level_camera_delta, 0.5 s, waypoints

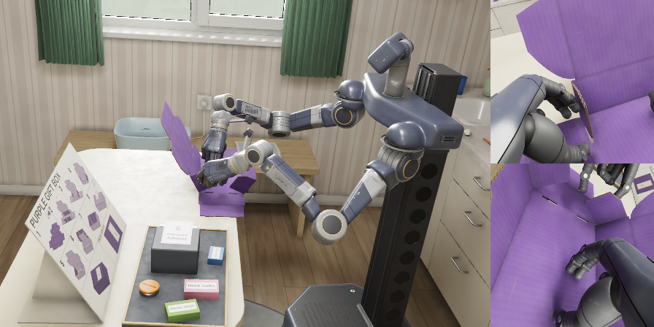R -37 889 1828, -1 100 0, -21 0 -98, 49, tips 15 15 124, 24 79 125, 6 79 125, -10 40 66, -21 39 60. L -44 850 1647, -11 86 49, 99 9 6, 40, tips 15 -19 125, 24 -74 126, 7 -74 126, -10 -40 66, -22 -40 59. Base. Camera 1747, 3 43 90, 100 -7 0

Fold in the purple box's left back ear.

R501517500500500499496t501505500i500501501m500500501r500500500l500500500 L484504534500500500499t501499499i500500500m500499500r500500501l500500500 B500500500
